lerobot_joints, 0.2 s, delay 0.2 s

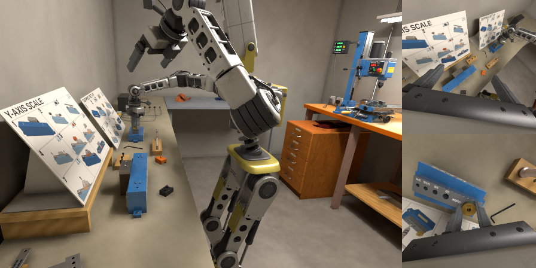R joints 91 62 -104 76 -86 77 158, 483 -431 81, 0 0 -100, -57 82 0, 30. L joints 92 58 -41 106 -71 90 6, 423 189 452, 41 -62 -67, -79 -60 8, 110. Torso joints 451. Base. Camera 449 893 480, -25 -92 -32, -97 24 5
{"right_j1.pos": 90.8, "right_j2.pos": 62.4, "right_j3.pos": -104.0, "right_j4.pos": 76.2, "right_j5.pos": -86.2, "right_j6.pos": 77.0, "right_j7.pos": 158.2, "right_grip.pos": 28, "left_j1.pos": 91.6, "left_j2.pos": 57.6, "left_j3.pos": -40.8, "left_j4.pos": 105.7, "left_j5.pos": -70.8, "left_j6.pos": 89.6, "left_j7.pos": 6.2, "left_grip.pos": 100, "t1.pos": 450.6, "forward.pos": 0.0, "left.pos": 0.0, "turn_left.pos": 0.0}

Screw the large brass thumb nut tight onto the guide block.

{"right_j1.pos": 90.8, "right_j2.pos": 62.3, "right_j3.pos": -104.0, "right_j4.pos": 75.8, "right_j5.pos": -86.2, "right_j6.pos": 77.1, "right_j7.pos": 135.1, "right_grip.pos": 41, "left_j1.pos": 91.5, "left_j2.pos": 57.7, "left_j3.pos": -40.8, "left_j4.pos": 105.7, "left_j5.pos": -70.8, "left_j6.pos": 89.6, "left_j7.pos": 6.2, "left_grip.pos": 100, "t1.pos": 450.7, "forward.pos": 0.0, "left.pos": 0.0, "turn_left.pos": 0.0}
